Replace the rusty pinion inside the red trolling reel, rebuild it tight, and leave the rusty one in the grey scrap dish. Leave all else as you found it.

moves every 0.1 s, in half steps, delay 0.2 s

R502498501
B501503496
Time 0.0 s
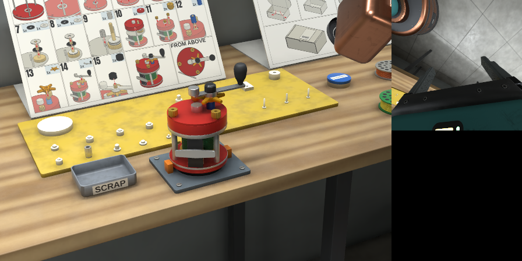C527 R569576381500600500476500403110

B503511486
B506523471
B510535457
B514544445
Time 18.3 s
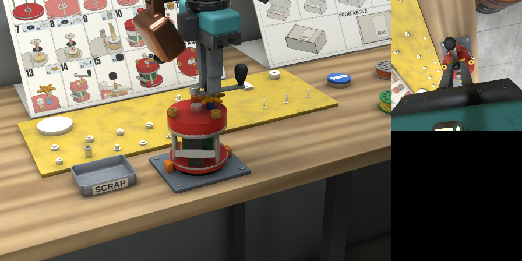C527 R502596472499600500562500422017

R503496500500518500507
R503496501500582500500
R503498501500626500500
R503498500500646500500
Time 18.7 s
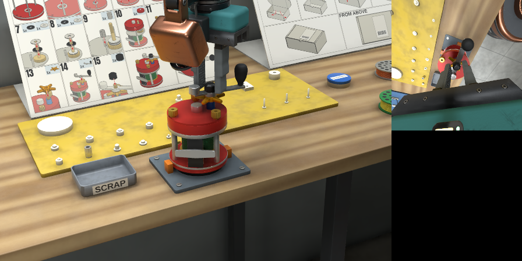C527 R502595472500600500577500436024

R503498500500654500500
R503498499502650501500
R502498501502612501500
R502496500502558500488
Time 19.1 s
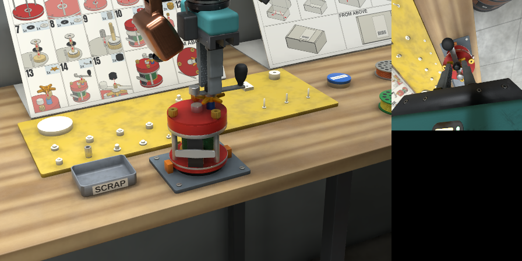C527 R502595472500600500519500402024

R502496500500482500500
R502496500500418500500
R502496500500372500500
R502496500500352500500
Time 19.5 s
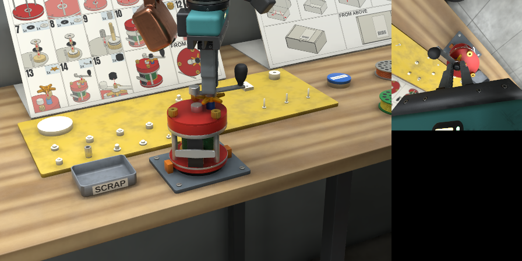C527 R502595472500600500491500400017

R502496500500344500500
R503496499500352500500
R503496499500390500500
R503496500499442501510
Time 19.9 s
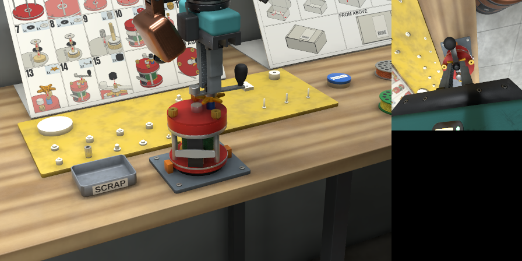C527 R502595472500600500563501422017

R503496500498518501507
R503498501500582500500
R503498501500628500500
R503498500500648500500
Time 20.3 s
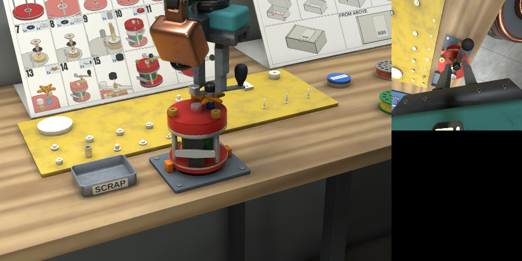C527 R502595472499600500581501442024

R503498500500654500500
R503498499500648500500
R502498499500610500500
R502496500500558500488
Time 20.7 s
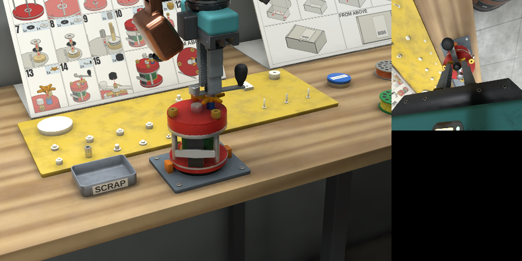C527 R502595472500600500509500400024

R502496500500482500500
R502496500500418502500
R502496500500374502500
R502496500500352500500
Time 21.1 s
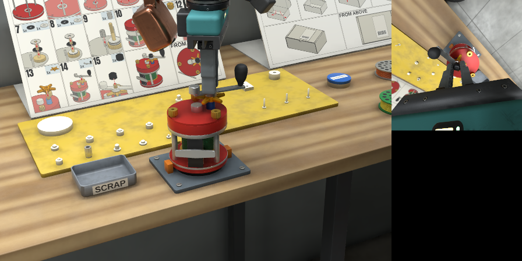C527 R502595472500600500491500400017

R502496500500346500500
R503496499500350500500
R503496499500390500500
R503496500500442500510
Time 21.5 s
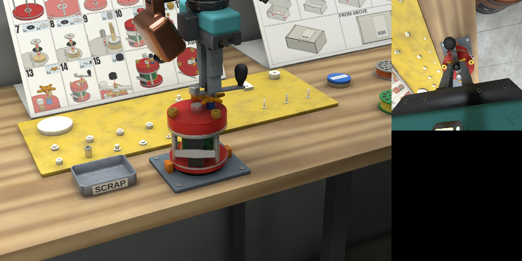C527 R502595472500600500562500422017

R503496500500518500507
R503496501500582500500
R503498501500626500500
R503498500500648500500
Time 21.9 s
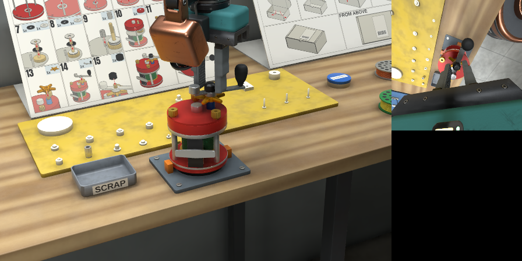C527 R502595472500600500581500442024

R503498500500654500500
R503498499502650501500
R502498499502610501500
R502498500502558502488
